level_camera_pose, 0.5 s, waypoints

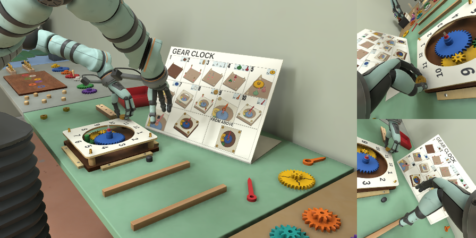R -55 309 854, 0 100 0, 33 0 94, 81, tips 13 -7 104, 20 86 105, 5 86 105. L -197 404 1108, 0 100 -1, -88 0 48, 16, tips 18 -25 104, 21 -55 105, 4 -52 104. Base. Camera 461, -1 36 93, 100 2 0
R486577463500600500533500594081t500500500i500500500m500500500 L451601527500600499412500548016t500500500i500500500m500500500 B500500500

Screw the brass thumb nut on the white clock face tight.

R486577463500600500533500594048t500515501i500486500m500484500 L451601527500600499412500548021t500503500i500497500m500497500 B500500501
